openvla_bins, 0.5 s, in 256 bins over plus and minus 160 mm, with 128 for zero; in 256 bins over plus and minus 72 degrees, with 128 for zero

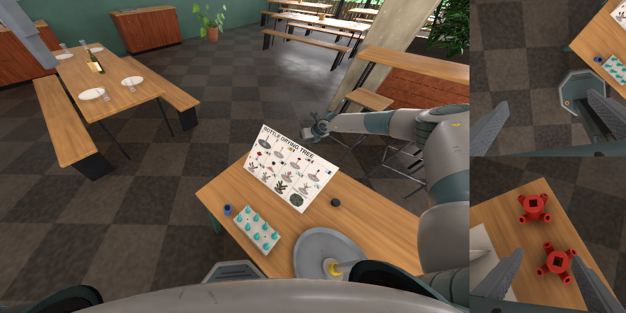R 394 -85 938, -8 24 97, 99 -10 11, 80. L -385 -160 260, 0 64 77, 100 -6 5, 128. Base. Camera 822, 0 -64 -77

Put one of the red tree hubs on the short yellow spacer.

140 147 142 126 134 134 159 128 128 128 128 128 128 255 128 128 128
